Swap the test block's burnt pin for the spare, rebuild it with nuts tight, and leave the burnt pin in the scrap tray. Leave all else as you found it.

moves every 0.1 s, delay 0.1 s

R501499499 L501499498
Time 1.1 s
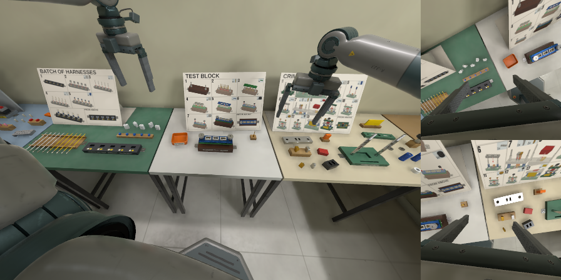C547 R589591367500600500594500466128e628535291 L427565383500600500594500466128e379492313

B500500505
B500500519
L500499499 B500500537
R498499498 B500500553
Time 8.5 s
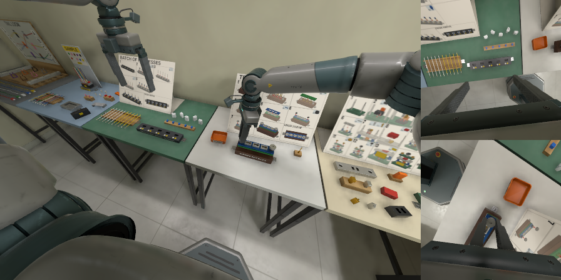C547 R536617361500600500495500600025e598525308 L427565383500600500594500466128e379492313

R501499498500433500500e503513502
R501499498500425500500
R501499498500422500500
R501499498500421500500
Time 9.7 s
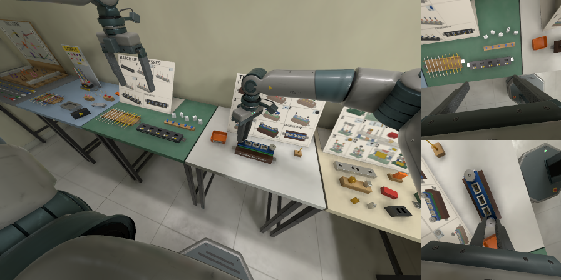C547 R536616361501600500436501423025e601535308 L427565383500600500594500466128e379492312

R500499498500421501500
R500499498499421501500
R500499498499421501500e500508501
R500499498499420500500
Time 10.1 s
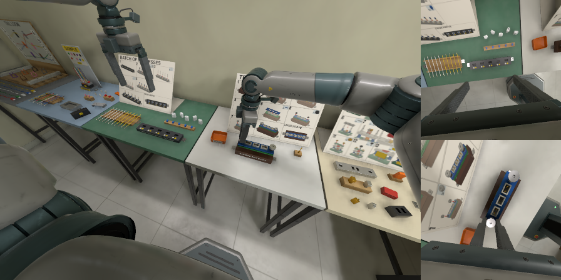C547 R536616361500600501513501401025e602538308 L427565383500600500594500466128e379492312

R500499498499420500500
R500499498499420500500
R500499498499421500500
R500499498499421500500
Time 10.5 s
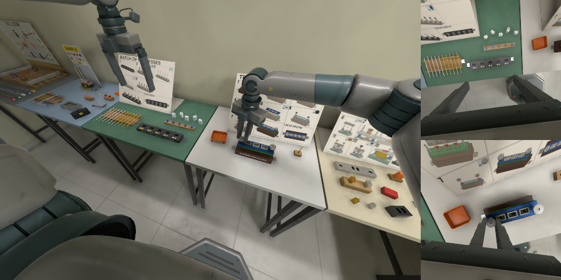C547 R536616361500600501583500444025e603540308 L427565383500600500594500466128e379492312

R500499498499421500500
R500499498500428500500
R500499498500466500500e497502502
R500499498500512500512
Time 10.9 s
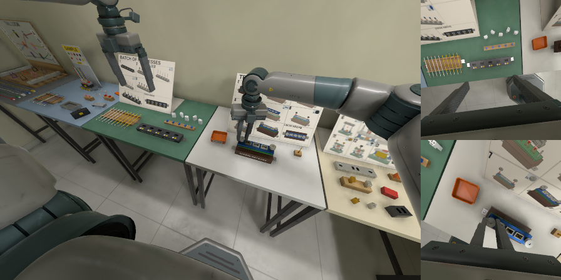C547 R536616361500600500599500514025e603542308 L427565383500600500594500466128e379492312

R500499498500549500500
R501499499500569500500
R501499499500576500500
R501499499500579500500
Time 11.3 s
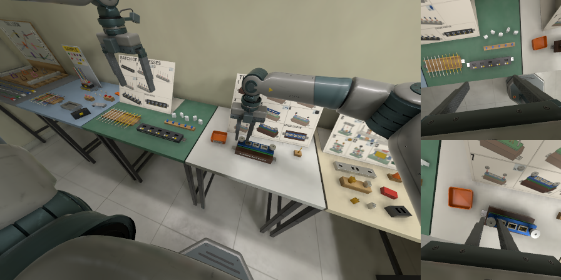C547 R536617361500600500590500457037e603541309 L427565383500600500594500466128e379492313

R501499499500579500500e496492501
R501498499500579500500
R501498499500579500500
R500499499500580500500
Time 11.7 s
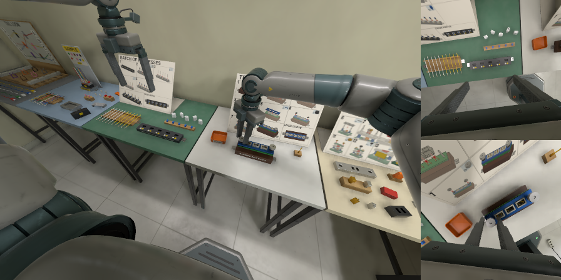C547 R536616361500600500529500404037e602539309 L427565383500600500594500466128e379492313

R500499499500580500500
R500499499500580500500
R500499499501579500500
R500499498501579500500e495490501
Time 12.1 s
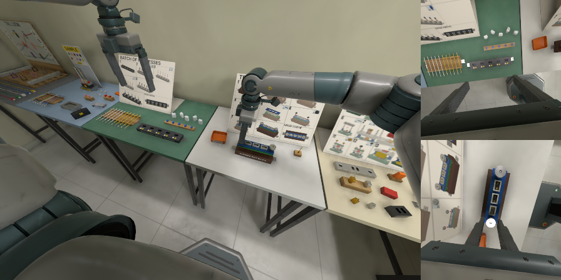C547 R536616361500600500448500414037e602537309 L427565383500600500594500466128e379492313

R501499498500579500500
R501499498500579500500
R501498499500579500500
R501499499500579499500
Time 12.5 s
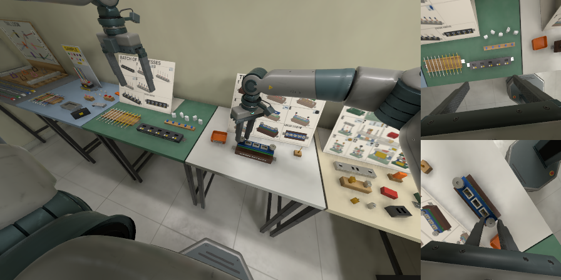C547 R536616361500600500402500480037e601533308 L427565383500600500594500466128e379492313

R501499499500580499500
R500499499500580500500
R500499499500580500500e494488500
R500499499501579500500
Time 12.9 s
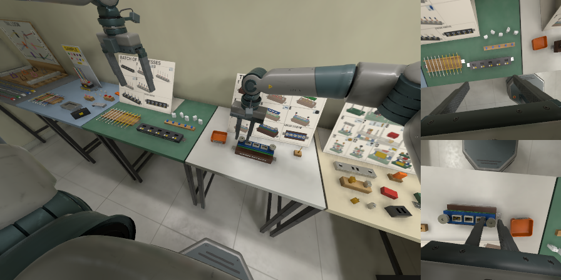C547 R536616361500600499420500560037e600530308 L427565383500600500594500466128e379492313

R501499498500579500500
R501498498500572499476
R501498499500533500500
R500499499500488500500
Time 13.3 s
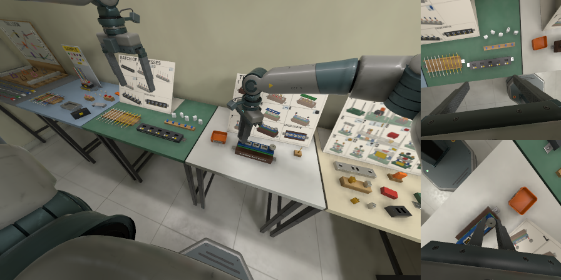C547 R536616361500600500481500598025e598526308 L427565383500600500594500466128e379492312

R501499498500450500500 L501498498
R501499498500431500500
R501499498500424500500e502512502
R501499498500421500500
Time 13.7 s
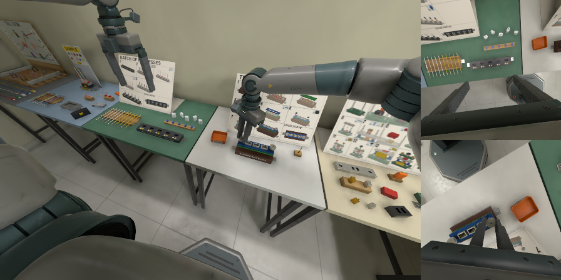C547 R536616361500600500430500572025e600529308 L427565383500600500594500466128e379492312

R501499498500421500500
R501499499500421500500
R501499499500421501500
R500499499500421501500
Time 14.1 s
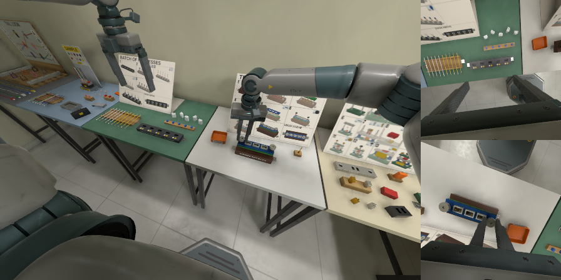C547 R536616361500600500400500497025e601532308 L427565383500600500594500466128e379492312

R500499499500420500500
R500499499500420500500
R500499499500420500500
R500499499499421500500
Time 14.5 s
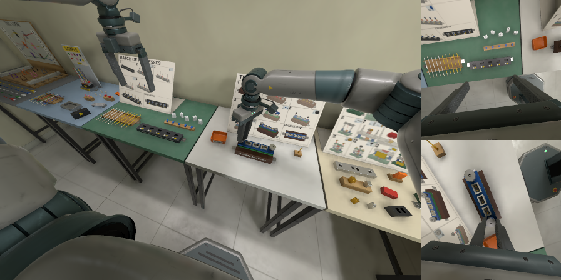C547 R536616361501600500436501423025e602536308 L427565383500600500594500466128e379492313

R500499498499421500500e500508501
R500499498499421500500
R500499498500420501500
R500499498499420501500
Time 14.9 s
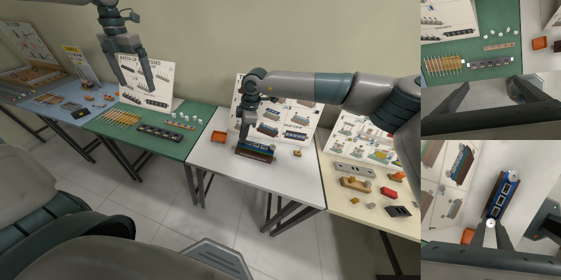C547 R536616361501600501513500401025e602538308 L427565383500600500594500466128e379492312

R500499498499420501500
R500499498499421500500
R500499498499421500500
R500499498500421500500e499506501
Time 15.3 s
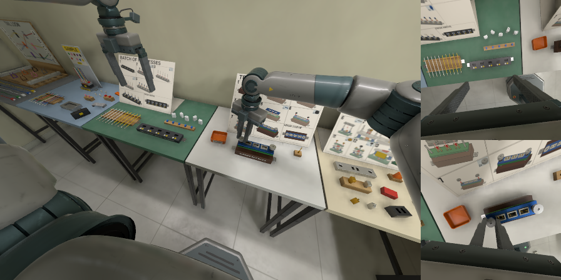C547 R536616361500600501583500444025e603541308 L427565383500600500594500466128e379492312

R500499498500420500500
R500499498500424500500
R500499498500443500500
hold
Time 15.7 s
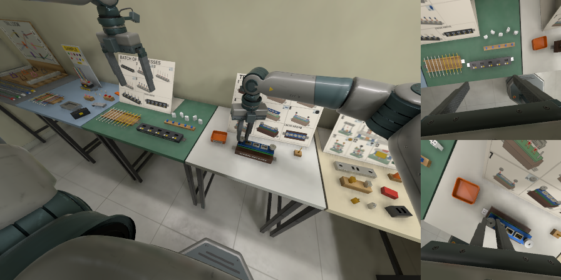C547 R536616361500600501598500519025e603542308 L427565383500600500594500466128e379492312

hold
hold
hold
hold
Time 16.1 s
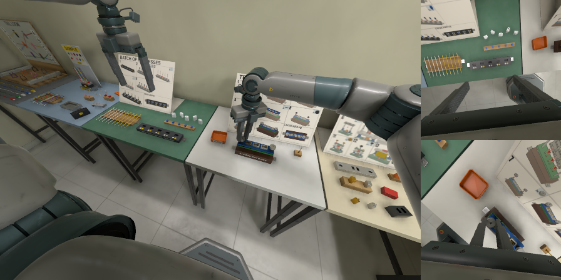C547 R536616361500600501595500531025e603543308 L427565383500600500594500466128e379492312

R500499498500523500512
R500499498500546500500
R501499498500567500500
R501499499500575500500e497495501
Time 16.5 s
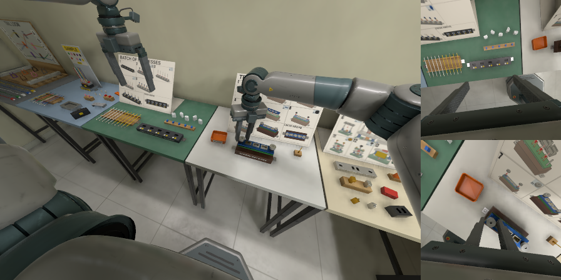C547 R536616361500600501600500497037e603542309 L427565383500600500594500466128e379492313

R501499499500578500500
R501499499500579500500
R500499499500579500500
R501499499500580500500e496492501
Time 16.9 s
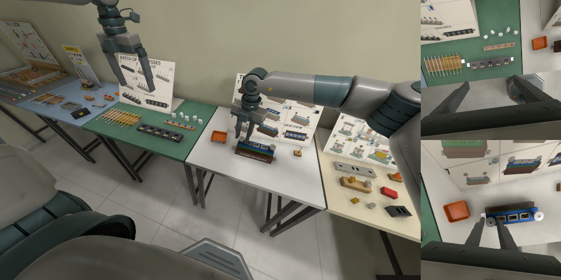C547 R536616361500600500566500425037e603540309 L427565383500600500594500466128e379492313

R501499499500579500500
R501499499500580500500
R500499498501579500500
R500499499501579500500
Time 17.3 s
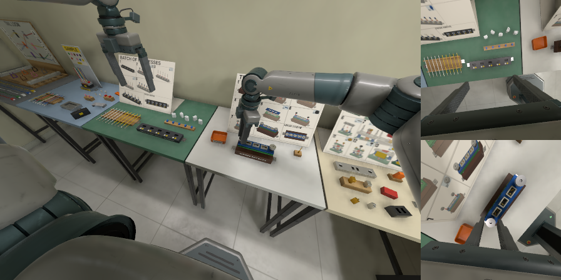C547 R536616361500600500488500401037e602538309 L427565383500600500594500466128e379492313

R500498498501579500500
R500498499500580500500e496491500
R501499499500580500500
R501499499500580500500
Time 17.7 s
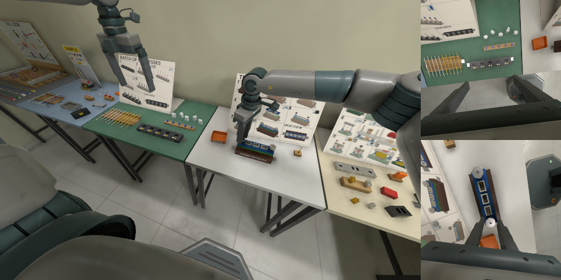C547 R536616361500600500418500443037e601535308 L427565383500600500594500466128e379492313

R501499499500579500500
R501499499500579500500
R501499498500579500500
R500499499500579500500
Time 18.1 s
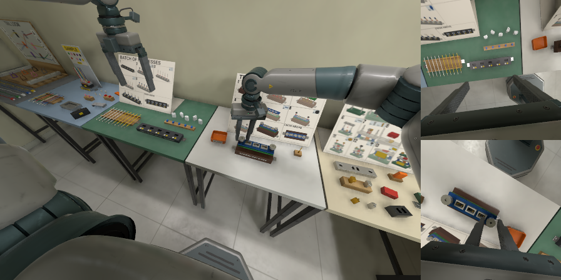C547 R536616361500600499402500522037e601532308 L427565383500600500594500466128e379492313

R500499498500579499500e493486500
R500499499500579499500
R500499499500580499500
R501499499500572500476
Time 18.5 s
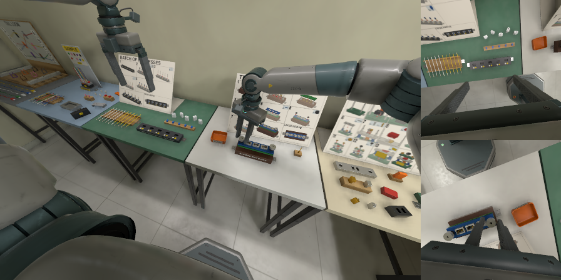C547 R536616361500600499451500587037e599527308 L427565383500600500594500466128e379492313

R501499499500533500500
R501499498500488500500
R501499498500450500500
R501499498500431500500
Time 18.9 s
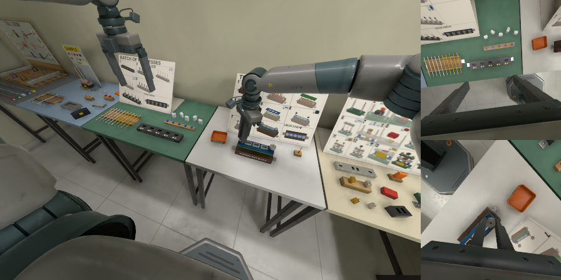C547 R536616361500600500463500593025e599527308 L427565383500600500594500466128e379492313

R501498498500424500500
R501498499500422500500
R501498499500421500500e501511502
R501499499500421501500
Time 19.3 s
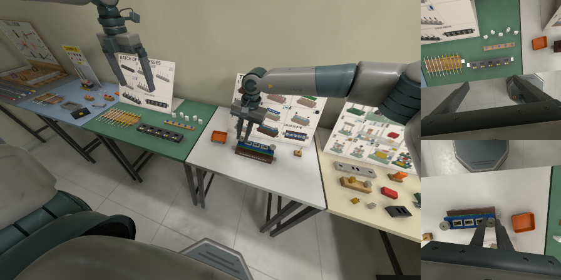C547 R536616361500600500407500537025e600531308 L427565383500600500594500466128e379492312

R501499499500421501500
R501498499500421501500
R500498499500420501500
R500498499500420501500
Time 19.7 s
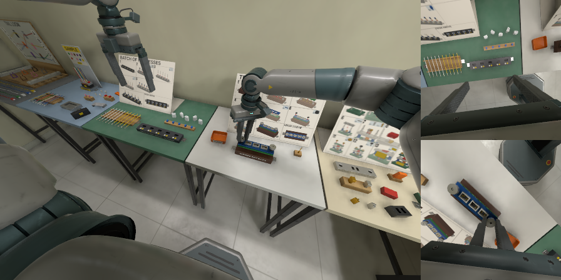C547 R536616361501600500410501456025e601534308 L427565383500600500594500466128e379492313

R500499499500420501500
R500499499500421501500
R500499499500421500500e500508501
R500499498499421500500
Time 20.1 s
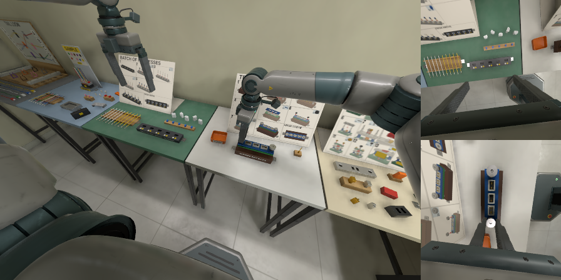C547 R536616361500600500472501404025e602538308 L427565383500600500594500466128e379492313

R500499498499420500500
R500499498499420500500
R500499498499420500500
R500499498499421500500
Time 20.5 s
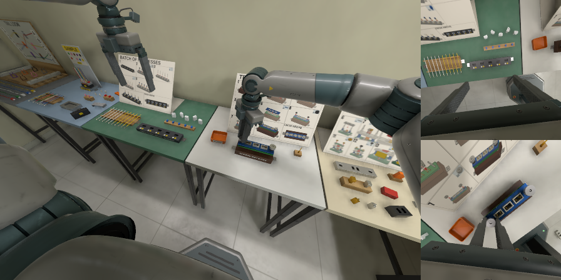C547 R536616361500600501553500415025e603540308 L427565383500600500594500466128e379492312

R500499498499421500500
R500499498500421500500e498506502
R500499498500420500500
R500499498500428500500
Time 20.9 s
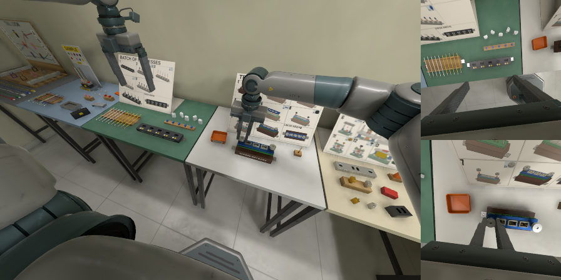C547 R536616361500600501598500482025e603542308 L427565383500600500594500466128e379492312

R500499498500467500500
R500499498500512500512
R500499498500550500500
R500499498500569500500
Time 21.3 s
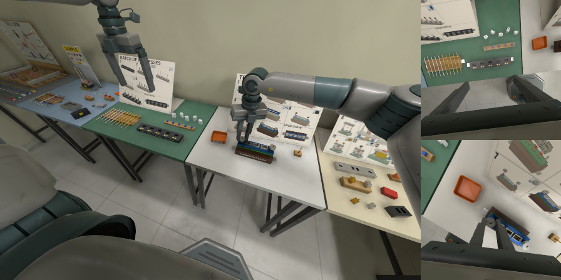C547 R536616361500600500600500495037e603542309 L427565383500600500594500466128e379492312

R501499498500576500500e498493500
R501499499500578500500
R501499499500579500500
R501498499500579500500
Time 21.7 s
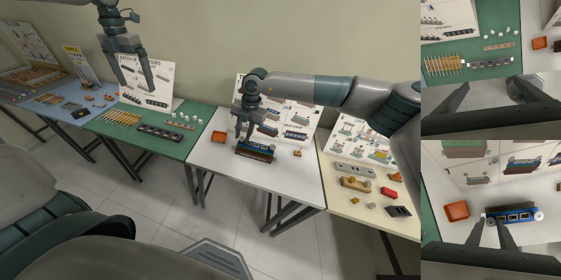C547 R536616361500600500566500425037e603540309 L427565383500600500594500466128e379492313

R501499499500580500500
R501499499500580500500
R500499499500580500500e497492500
R500499499500579500500
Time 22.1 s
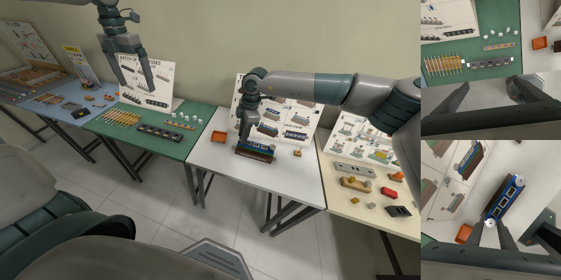C547 R536616361500600500488500401037e602538309 L427565383500600500594500466128e379492313

R500499499501579500500
R501499498501579500500
R501498498501579500500
R501499498500579500500
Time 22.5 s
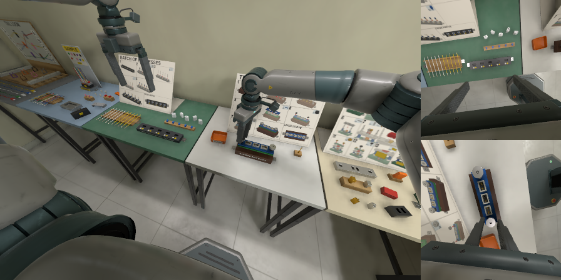C547 R536616361500600500418500442037e602535308 L427565383500600500594500466128e379492313

R501499499500580500500e496491500
R500499499500580500500
R500499499500580500500
R500499499500579500500
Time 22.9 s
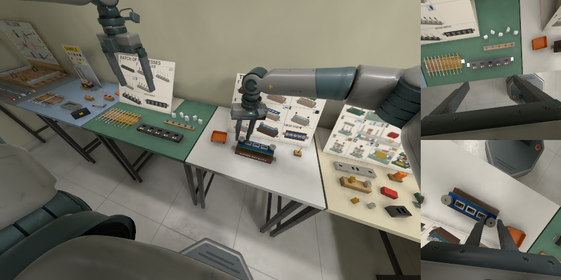C547 R536616361500600500403500522037e601532308 L427565383500600500594500466128e379492313

R500499499500579500500e493486500
R501498499500579500500
R501498499500579499500
R501499498500576499500
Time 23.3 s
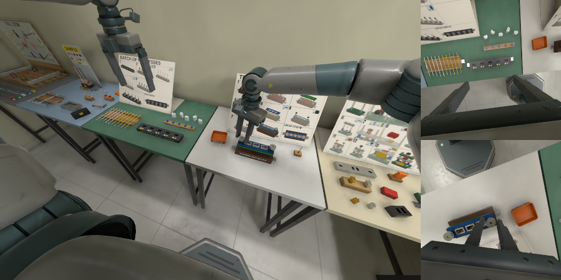C547 R536616361500600500451500587037e599527308 L427565383500600500594500466128e379492313

R500499499500556500500
R500499499500534500500
hold
hold
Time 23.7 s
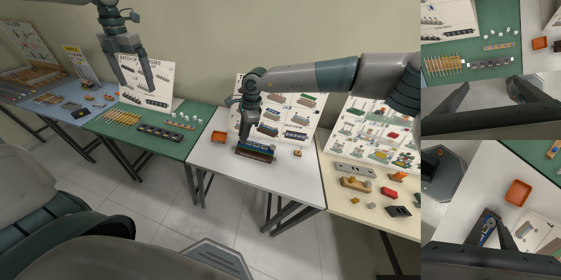C547 R536616361500600500497500600037e598525308 L427565383500600500594500466128e379492313

hold
hold
R501499498500477500476
R501499498500453500500
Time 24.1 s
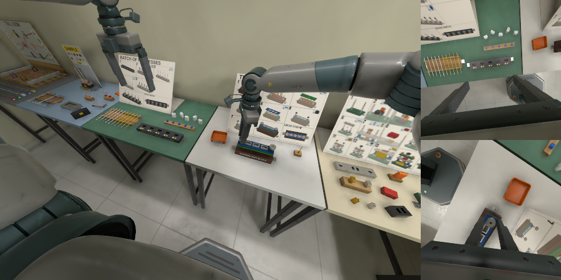C547 R536616361500600500495500600035e598525308 L427565383500600500594500466128e379492313

R501499498500433500500
R501499498500425500500
R501499498500422501500
R501499499500421501500
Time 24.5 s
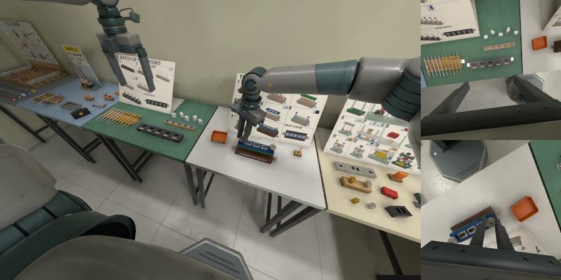C547 R536616361500600500430500572025e600529308 L427565383500600500594500466128e379492312

R501499499500421501500
R501499499500421500500
R501499499500421500500e501512502
R501499499500420500500
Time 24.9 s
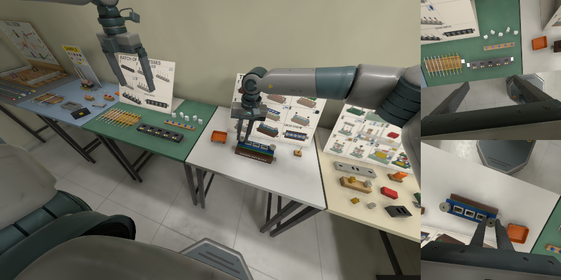C547 R536616361500600500400500497025e601533308 L427565383500600500594500466128e379492313

R500499499500420500500
R500499499500420500500
R500499499499421500500
R500499499499421500500
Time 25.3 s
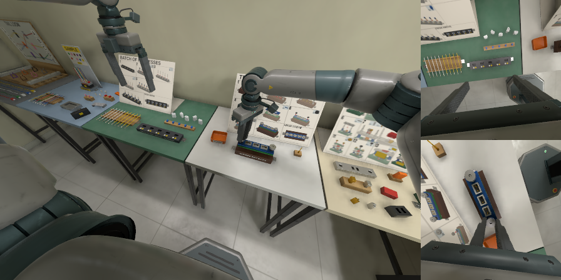C547 R536616361501600500436501423025e602536308 L427565383500600500594500466128e379492313

R500499499499421500500e500509501
R500499498500420501500
R500499498500420501500
R500499498499420501500
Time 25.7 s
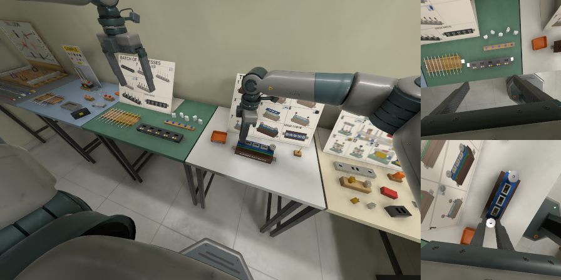C547 R536616361500600501514501401025e603539308 L427565383500600500594500466128e379492313

R500499498499421500500
R500499498499421500500e499507501
R500499498500421500500
R500499498499420500500
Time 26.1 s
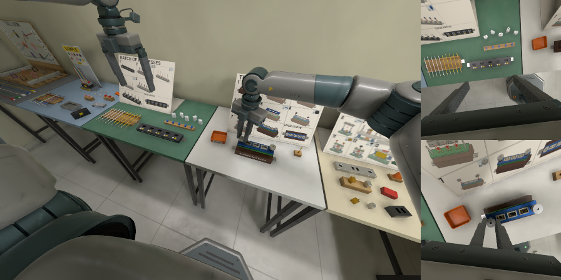C547 R536616361500600501583500444025e603541308 L427565383500600500594500466128e379492312

R500499498499420500500
R500499498499428500500
R500499498500467500500
R500499498500512500512e499498500
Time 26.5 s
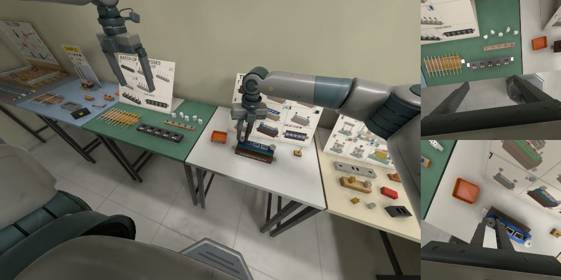C547 R536616361500600500599500514025e603543309 L427565383500600500594500466128e379492312

R500499498500550500500
R501499498500569500500
R501499499500576500500
R501500499500578500500
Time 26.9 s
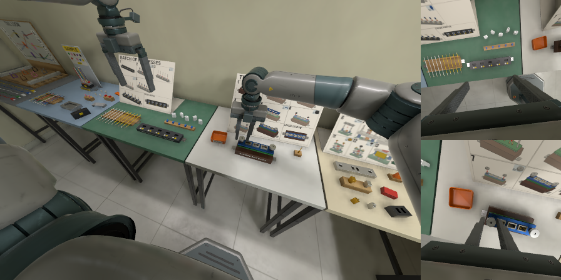C547 R536616361500600500590500457037e603541309 L427565383500600500594500466128e379492313

R501499499500579500500
R500499499500579500500e496493501
R501499499500580500500
R501499499500580500500
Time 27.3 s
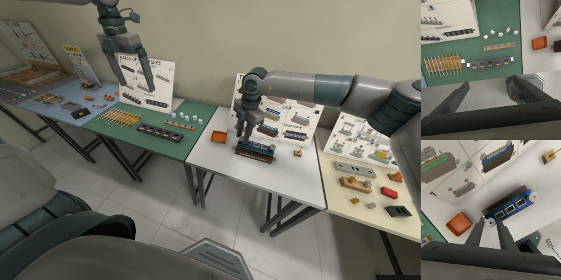C547 R536616361501600500530500404037e602539309 L427565383500600500594500466128e379492313

R501499498500580500500
R500499499501579500500
R500499499501579500500
R500499499500579500500e496490500
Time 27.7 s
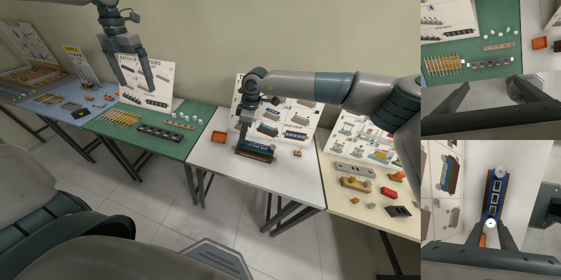C547 R536616361500600500449500414037e602537309 L427565383500600500594500466128e379492313

R500498498500579500500
R501498499500579500500
R501499498500580500500
R501499499500580500500
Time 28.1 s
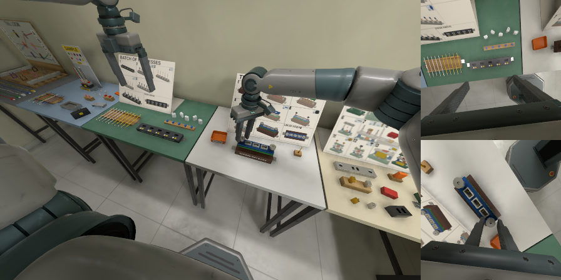C547 R536616361500600500402500480037e601533308 L427565383500600500594500466128e379492313

R501499499500580500500
R501499499500579499500
R500499499500579499500
R500499499500579499500
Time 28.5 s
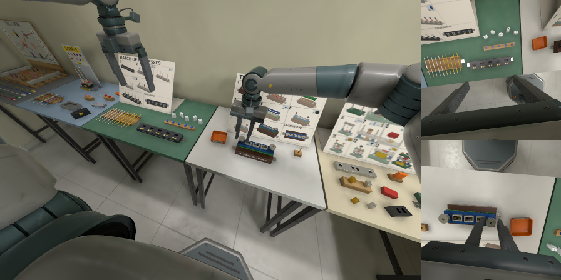C547 R536616361500600499420500560037e600530308 L427565383500600500594500466128e379492313

R500499499500579500500
R501499498501572500476e495487499
R501499498501533500500
R501499498500488500500
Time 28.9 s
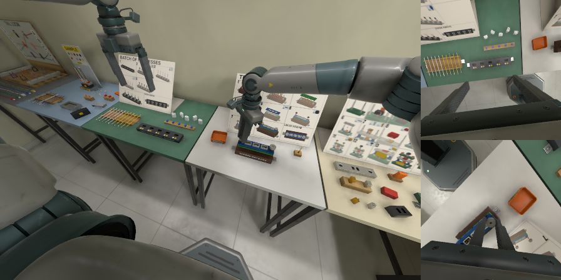C547 R536616361500600500481500598026e599526307 L427565383500600500594500466128e379492313

R500499498500450500500
R501498498500431500500
R501499498500424500500
R501498498500422500500
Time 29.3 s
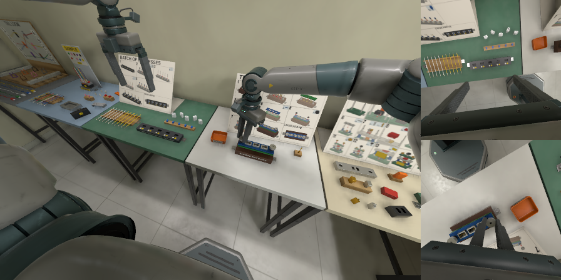C547 R536616361500600500430500571025e600530308 L427565383500600500594500466128e379492312

R501499498500421500500
R501499498500421500500e500513503
R501499499500421500500
R500499499500421500500
